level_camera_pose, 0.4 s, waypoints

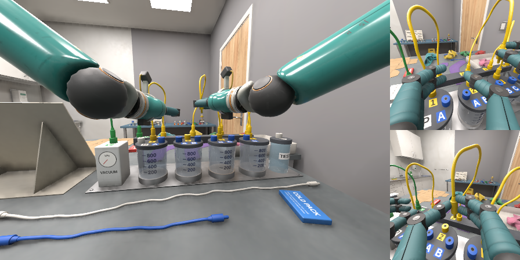R 27 -24 452, -47 0 89, 88 -7 46, 7, tips 0 -14 144, 12 8 147, -12 11 145. L -94 8 428, 19 14 97, 98 4 -20, 32, tips 0 25 145, 12 -24 146, -12 -24 146. Base. Camera 241, 0 14 99, 100 0 0
R507494363453500589588493546007t500500500i500500500m500500500 L476502357519514597598504480032t500500500i500500500m500500500 B500500500

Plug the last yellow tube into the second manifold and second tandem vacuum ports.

R495506371453496588588500547000t500517492i500482492m500487495 L478496358515516598599506484032t500501500m500500501
